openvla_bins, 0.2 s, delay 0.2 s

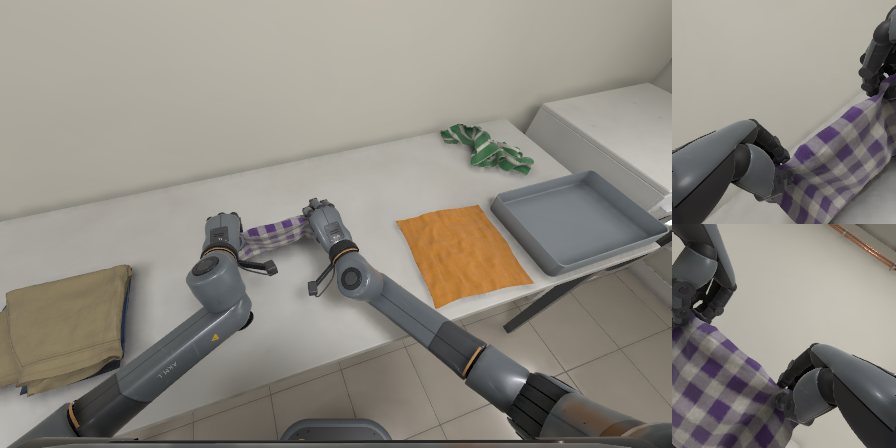R -60 -15 721, -33 -19 92, -26 -92 -29, 0, tips 17 43 121, 25 59 125, 6 60 124, -13 54 121. L -232 29 684, -15 20 97, 23 96 -16, 0, tips 17 -42 122, 24 -58 124, 6 -58 124, -13 -52 121. Base. Head 0 52. Camera 1503, 0 -62 -78

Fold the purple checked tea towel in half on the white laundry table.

131 139 128 126 127 127 0 128 128 128 128 128 128 128 128 128 128 128 128 131 140 128 128 128 128 0 128 128 128 128 128 128 128 128 128 128 128 128 128 128 128 128 128
